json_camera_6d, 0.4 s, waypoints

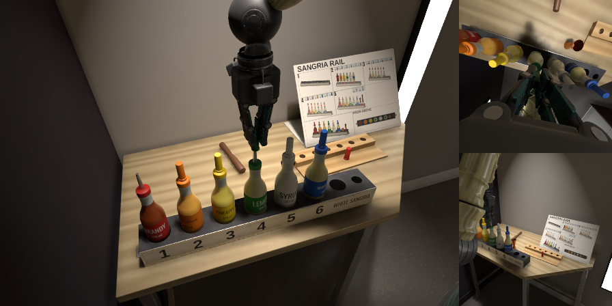R 56 -40 579, 6 79 61, 96 -21 18, 11. Camera 623, -6 -79 -61
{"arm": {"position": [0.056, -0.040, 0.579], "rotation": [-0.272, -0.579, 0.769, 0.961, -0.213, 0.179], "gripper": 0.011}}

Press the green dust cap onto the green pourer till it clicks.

{"arm": {"position": [0.058, -0.014, 0.601], "rotation": [-0.271, -0.579, 0.769, 0.961, -0.211, 0.180], "gripper": 0.000}}
